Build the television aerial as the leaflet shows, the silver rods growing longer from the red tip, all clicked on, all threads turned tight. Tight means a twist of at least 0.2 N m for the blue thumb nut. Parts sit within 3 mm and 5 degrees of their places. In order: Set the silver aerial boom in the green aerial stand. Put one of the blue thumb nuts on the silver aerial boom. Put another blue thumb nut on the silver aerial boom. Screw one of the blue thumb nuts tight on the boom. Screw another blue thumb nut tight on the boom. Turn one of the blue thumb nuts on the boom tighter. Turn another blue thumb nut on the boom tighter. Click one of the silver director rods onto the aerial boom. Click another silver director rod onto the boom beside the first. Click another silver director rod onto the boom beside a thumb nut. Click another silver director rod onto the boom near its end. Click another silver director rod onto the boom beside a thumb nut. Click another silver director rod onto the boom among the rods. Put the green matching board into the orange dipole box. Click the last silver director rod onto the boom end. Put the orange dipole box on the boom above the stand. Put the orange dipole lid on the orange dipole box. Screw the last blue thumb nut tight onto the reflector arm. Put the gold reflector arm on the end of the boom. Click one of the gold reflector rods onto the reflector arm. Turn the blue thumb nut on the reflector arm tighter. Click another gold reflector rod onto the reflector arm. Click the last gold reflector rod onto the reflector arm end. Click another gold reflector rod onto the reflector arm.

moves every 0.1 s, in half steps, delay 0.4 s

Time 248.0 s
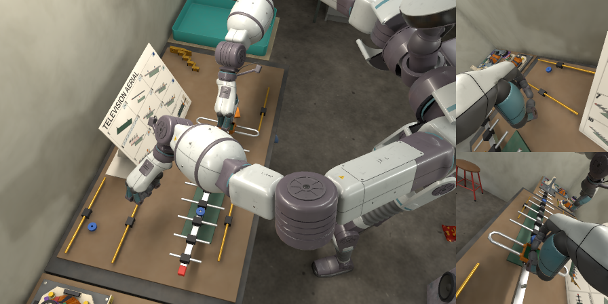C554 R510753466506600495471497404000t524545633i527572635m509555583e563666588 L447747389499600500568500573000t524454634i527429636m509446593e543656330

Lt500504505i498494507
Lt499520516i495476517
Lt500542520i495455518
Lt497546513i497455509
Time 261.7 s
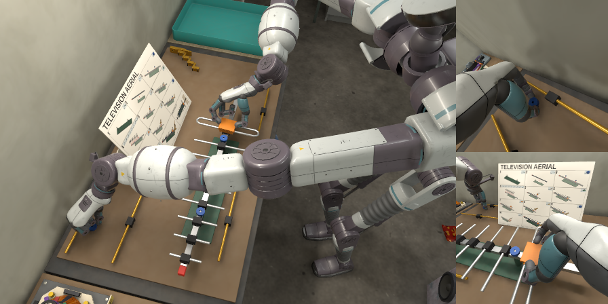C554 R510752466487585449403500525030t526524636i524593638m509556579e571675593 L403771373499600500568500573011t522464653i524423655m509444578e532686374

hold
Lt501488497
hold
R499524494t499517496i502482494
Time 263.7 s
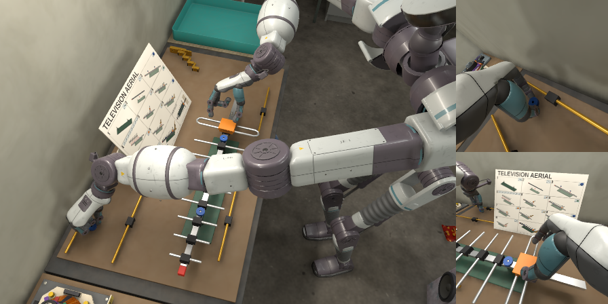C554 R502743473488589456403500525046t523513653i522604655m509554591e573668595 L403771373499600500568500573011t523464654i523423655m509444578e532686373

R493484558526500494500
R520482565528502493500
R540486551526502494500e519484512
R546498531525500495500e507486503 Le500500512
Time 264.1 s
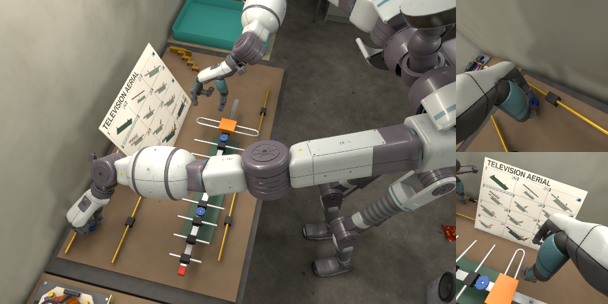C554 R490739483494597476403500525047t522512653i522604655m508554593e567662591 L402771373499600500568500573010t523464654i524423655m509444578e532686373

R533510516519500496500
R517522506512500497500
R505514501508500498500
hold
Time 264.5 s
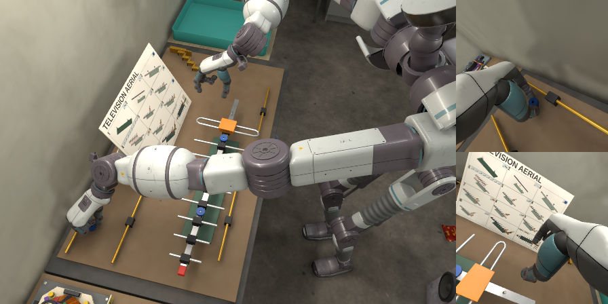C554 R497736495498600494403500526047t522512653i522604655m508554593e571658594 L402771373499600500568500573010t522464653i524423655m509444578e532686375

hold
hold
hold
R499502498t500499500i500501500
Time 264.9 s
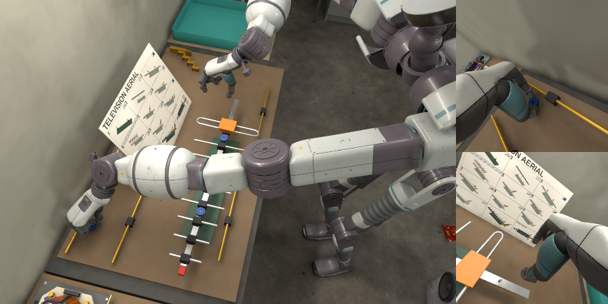C554 R499739496500600501403500525047t522512653i522604655m508554593e569659592 L402771373499600500568500573010t522464653i524423655m509444578e532686374

Rt500494501i500508501
Rt500485501i500517500
R500500500t500479499i500521498
Rt500482498i500516497
Rt500489498
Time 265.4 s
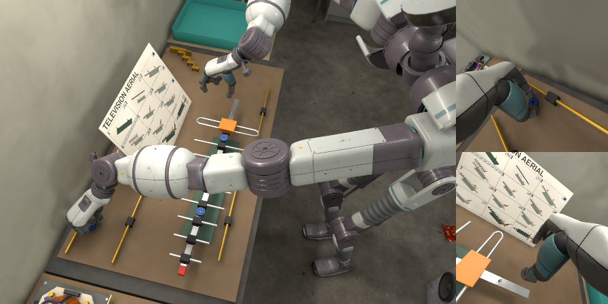C554 R499739496500600501403500526048t522511653i522605655m508554593e569659592 L402771373499600500568500573010t522464653i524423655m509444578e532686374

hold
hold
hold
hold
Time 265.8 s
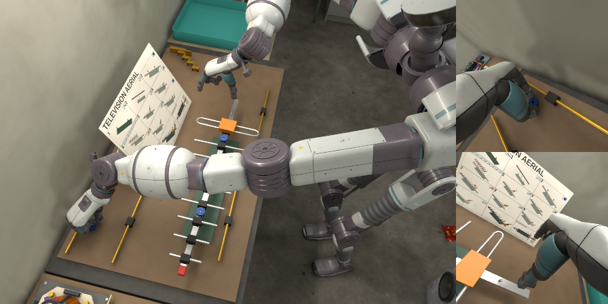C554 R499739496500600501403500526082t522489652i521628653m508554593e569659592 L402771373499600500568500573010t522464653i524423655m509444578e532686374

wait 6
R496492509503500498500t500507501i500492502
R492486521510500497500t500510501i500488502
R482492541519500496500t500512501i500487501
R473506560525500495500t500511500i500489500
R468522572530500492500t500511500i500490500e492496495
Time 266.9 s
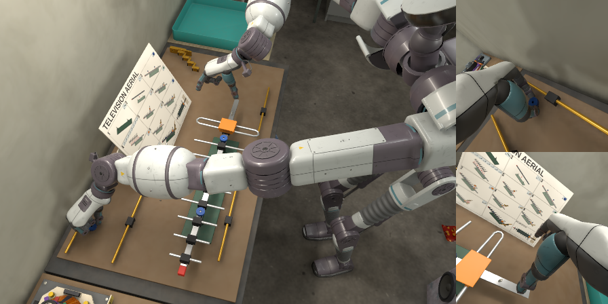C554 R499739497501600502403500526083t522488652i521627653m508554593e569659592 L402771373499600500568500573010t522464653i524423655m509444578e532686374

R466534580534500491500t500510500i500490500e485494490
R467542582535500493500t500511500i500489500e480498486
R470544583535500493500t500511500i500494500 Le498502501
R471534585534500491500t500510500i500494500
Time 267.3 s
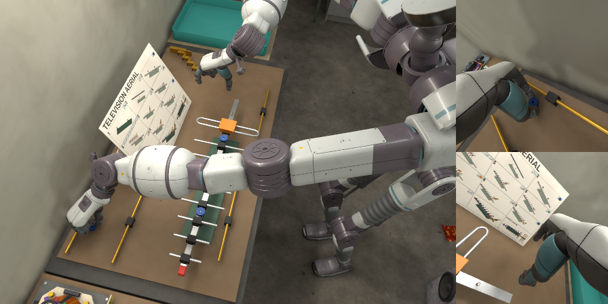C554 R494740509505598518403501525059t522503653i521611654m508554593e569658592 L402771373499600500568500573010t522464653i524423655m509444578e532686374

R471526589534500491500t500503500i500495500
R477518595537500492500t500503500
R479508594537500492500t500506500i501492500m500500499 Lt503487497i501510497
R472514591535500493500t499500500i500499500m500499500e488502491
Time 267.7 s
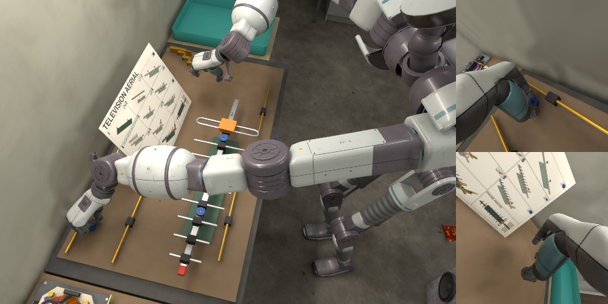C554 R488747529512590542403501525041t522516653i521600654m508554593e565657590 L402771373499600500568500573010t522464653i524423655m509444578e532685374

R467528585535500493500t500502500i500498500m500499500e475504482
R461540572533500492500t500498500i500503500m500500501e467516475
R461550556531500493500i500502500e466538474
R470554539526498494500t500499500
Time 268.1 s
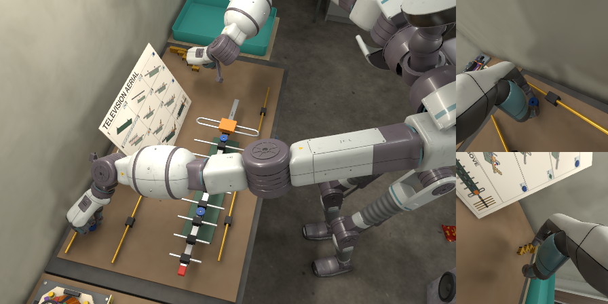C554 R483750550518575564403500526033t522521653i522593654m509554592e564659589 L402771373499600500568500573010t522464653i524422655m509444578e532686374

R482554525520498495500
R490542511512498500500
R498532501
R502516499
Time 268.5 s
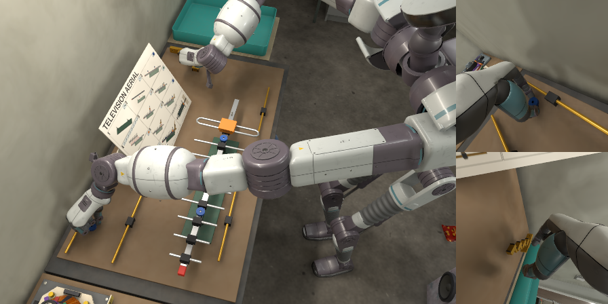C554 R476759564522557579404501526036t522519653i522596654m509554593e556665583 L402772373499600500568500573010t522464653i524423655m509444578e532686373

R500506500500500500500
hold
hold
R500516504t500502500i500499500
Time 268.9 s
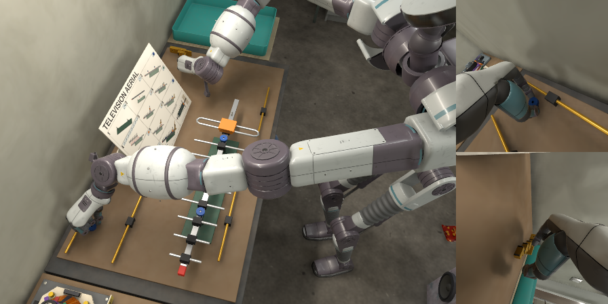C554 R475766565522553582403500526036t522519653i522596654m509554593e553669580 L402771373499600500568500573010t522464653i524423655m509444578e532686373

R501530509t500505500i500496500
R500534507t500505500
R500526500t500504500i500496500e493508492
R499518498t500504500i500496500e493502492
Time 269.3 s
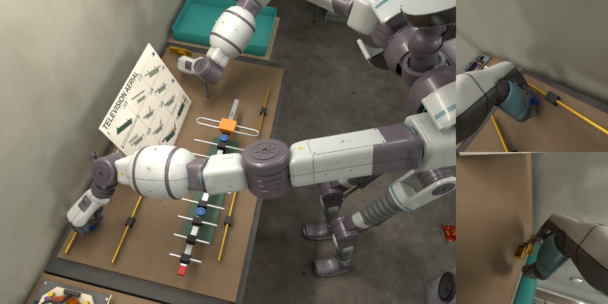C554 R475767566522553582403500526035t522519653i522596654m509554593e553669580 L402771373499600500568500573010t522464653i524422655m509444578e532686373

R500508500i500496500
R501504502t500504500i500496500
Rt500504500i501496500
Rt500504500i500496500
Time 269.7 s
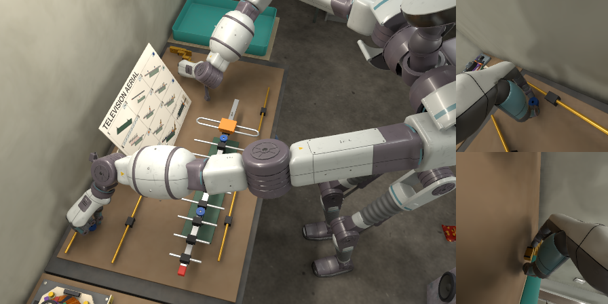C554 R475773567522553582403500526028t522525653i522591654m509554593e552671578 L402771373499600500568500573010t522464653i523422655m509444578e532686374

Rt500504500i500496500
Rt500504500i500496500
Rt500504500i500496500
Rt500505500i500496500
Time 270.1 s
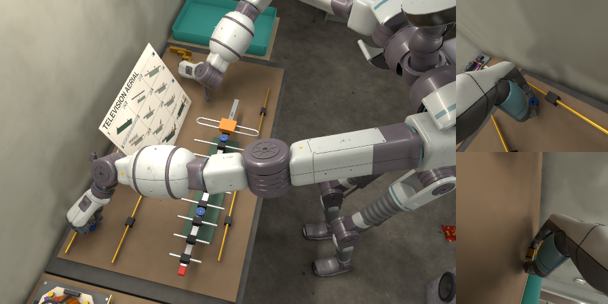C554 R475773567522553582403500526021t521529653i523587655m509554593e552672578 L402772373499600500568500573010t522464653i523422655m509444578e532686374

Rt500500499i500499500
Rt501509498i502490498m500500498
Rt502520494i503480494m500499496
Rt503527492i505473491
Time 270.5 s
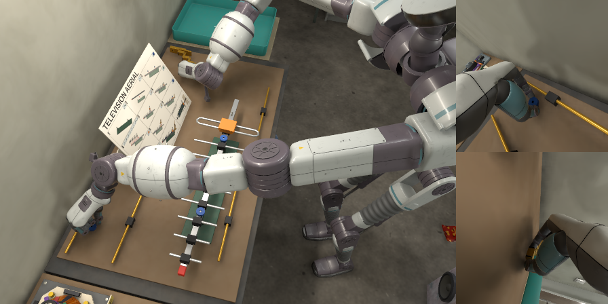C554 R475773567522553582403500526016t521533653i523583655m509554593e552672578 L402772373499600500568500573010t522464653i523422655m509444578e532686374

Rm500500496
Rt502524493i504476492m500500496
R502504499t502526492i503473491m500500496
Rm500500496
Ri505473491m500500496
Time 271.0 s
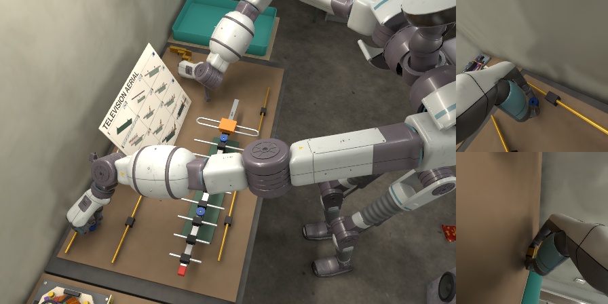C554 R475773567522553582403499526013t522535653i524582655m509554589e552672578 L402771373499600500568500573010t522464653i523422655m509444578e532686374

Rt503526492m500500496
hold
R500492500i504473491m500501497
R500476500
